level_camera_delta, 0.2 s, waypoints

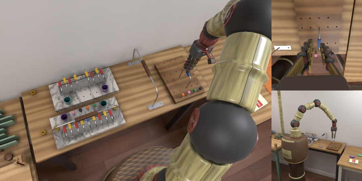R 368 844 579, -1 100 0, 91 1 41, 18. Base. Camera 1005, 9 89 45, 99 -10 0

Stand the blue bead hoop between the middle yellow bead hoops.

R511514501500500499500 B500500500
